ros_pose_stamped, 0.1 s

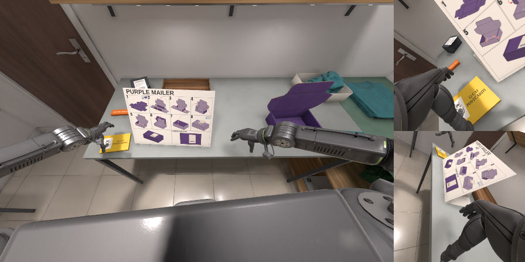R 374 -241 113, -1 1 -100, 71 71 0, 81, tips 13 -10 103, 18 89 104, 3 90 106, -11 90 102, -23 86 87. L 475 389 99, -1 -1 -100, -100 2 1, 81, tips 13 30 90, 17 -109 90, 3 -109 91, -10 -110 88, -26 -105 70. Base. Head -6 57. Camera 122 -6 663, 53 -5 -84, -10 -100 0
right_pose: {position: {x: 0.3742, y: -0.2411, z: 0.1130}, orientation: {x: -0.382, y: -0.924, z: -0.003, w: 0.005}}
right_gripper: {position: 0.0806}
right_thumb: {thumb_x: 0.0127, thumb_y: -0.0103, thumb_z: 0.1032}
right_index: {index_x: 0.0179, index_y: 0.0893, index_z: 0.1042}
right_middle: {middle_x: 0.0033, middle_y: 0.0898, middle_z: 0.1056}
right_ring: {ring_x: -0.0106, ring_y: 0.0899, ring_z: 0.1023}
right_little: {little_x: -0.0235, little_y: 0.0860, little_z: 0.0865}
left_pose: {position: {x: 0.4750, y: 0.3894, z: 0.0989}, orientation: {x: 0.698, y: -0.716, z: 0.002, w: 0.006}}
left_gripper: {position: 0.0806}
left_thumb: {thumb_x: 0.0127, thumb_y: 0.0302, thumb_z: 0.0896}
left_index: {index_x: 0.0175, index_y: -0.1091, index_z: 0.0901}
left_middle: {middle_x: 0.0033, middle_y: -0.1094, middle_z: 0.0913}
left_ring: {ring_x: -0.0104, ring_y: -0.1104, ring_z: 0.0881}
left_little: {little_x: -0.0257, little_y: -0.1047, little_z: 0.0704}
base: {forward: 0.0000, left: 0.0000, turn_left: 0.000}
head: {pan: -0.098, tilt: 1.002}

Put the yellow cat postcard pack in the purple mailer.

right_pose: {position: {x: 0.3743, y: -0.2409, z: 0.1128}, orientation: {x: -0.382, y: -0.924, z: -0.003, w: 0.005}}
right_thumb: {thumb_x: 0.0128, thumb_y: -0.0103, thumb_z: 0.1033}
right_index: {index_x: 0.0178, index_y: 0.0893, index_z: 0.1044}
right_middle: {middle_x: 0.0033, middle_y: 0.0900, middle_z: 0.1056}
right_ring: {ring_x: -0.0105, ring_y: 0.0897, ring_z: 0.1022}
right_little: {little_x: -0.0236, little_y: 0.0862, little_z: 0.0864}
left_pose: {position: {x: 0.4890, y: 0.4067, z: 0.0970}, orientation: {x: 0.725, y: -0.689, z: 0.001, w: 0.000}}
left_thumb: {thumb_x: 0.0126, thumb_y: 0.0301, thumb_z: 0.0896}
left_index: {index_x: 0.0175, index_y: -0.1091, index_z: 0.0900}
left_middle: {middle_x: 0.0033, middle_y: -0.1090, middle_z: 0.0915}
left_ring: {ring_x: -0.0104, ring_y: -0.1103, ring_z: 0.0882}
left_little: {little_x: -0.0256, little_y: -0.1051, little_z: 0.0699}
base: {forward: 0.0000, left: 0.0001, turn_left: 0.000}
